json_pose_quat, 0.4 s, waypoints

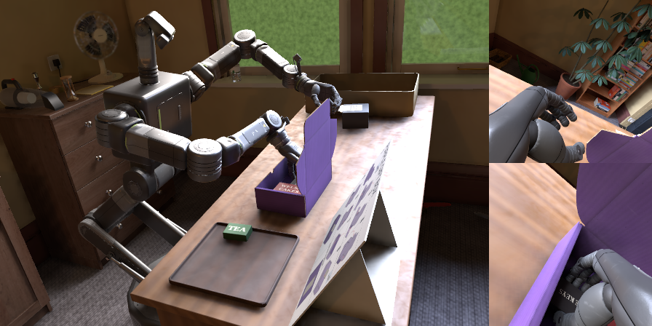R 551 65 797, 0 0 -100, 100 -7 0, 42, tips 15 15 124, 21 73 125, 4 72 125, -13 71 121, -28 69 109. L 598 240 998, 37 -83 -41, -91 -41 2, 32, tips 15 -23 124, 21 -70 126, 4 -70 125, -12 -70 121, -27 -72 109. Base. Camera 933 -1063 1446, -42 80 -43, 90 41 -12
{"right": {"position": [0.551, 0.065, 0.797], "rotation": [0.001, 0.732, 0.681, 0.000], "gripper": 0.042, "thumb": [0.015, 0.015, 0.124], "index": [0.021, 0.073, 0.125], "middle": [0.004, 0.072, 0.125], "ring": [-0.013, 0.071, 0.121], "little": [-0.028, 0.069, 0.109]}, "left": {"position": [0.598, 0.240, 0.998], "rotation": [0.301, 0.708, -0.452, 0.451], "gripper": 0.032, "thumb": [0.015, -0.023, 0.124], "index": [0.021, -0.070, 0.126], "middle": [0.004, -0.070, 0.125], "ring": [-0.012, -0.070, 0.121], "little": [-0.027, -0.072, 0.109]}, "base": [0.000, 0.000, 0.000]}

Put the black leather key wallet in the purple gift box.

{"right": {"position": [0.550, 0.064, 0.796], "rotation": [0.001, 0.732, 0.681, -0.002], "gripper": 0.078, "thumb": [0.015, -0.004, 0.124], "index": [0.021, 0.097, 0.125], "middle": [0.004, 0.096, 0.125], "ring": [-0.013, 0.089, 0.122], "little": [-0.028, 0.093, 0.107]}, "left": {"index": [0.022, -0.070, 0.126], "ring": [-0.012, -0.071, 0.122]}}
